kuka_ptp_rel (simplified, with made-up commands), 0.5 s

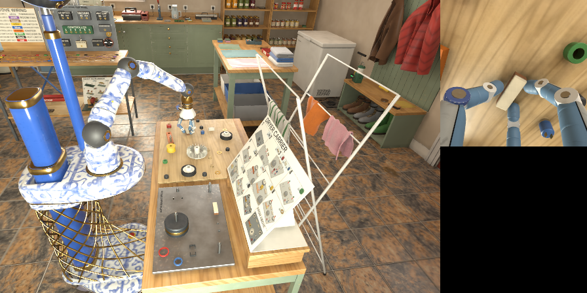R joints -66 48 -39 88 34 56 10, 455 339 25, -1 0 -100, 99 12 -1, 32, tips 0 -24 146, 21 12 147, -21 12 147. Torso joints 527. Base. Camera 410 -1040 837, 14 82 -56, 99 -15 4

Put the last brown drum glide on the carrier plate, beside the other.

PTP_REL {A1 -0.14, A2 -0.60, A3 -0.27, A4 -0.06, A5 -0.40, A6 0.58, A7 0.21}
GRIP(6.8)
SET_thumb({thumb_x 0.0, thumb_y 3.5, thumb_z -1.8})
SET_index({index_x -3.2, index_y -2.7, index_z -2.4})
SET_middle({middle_x 3.2, middle_y -2.7, middle_z -2.4})
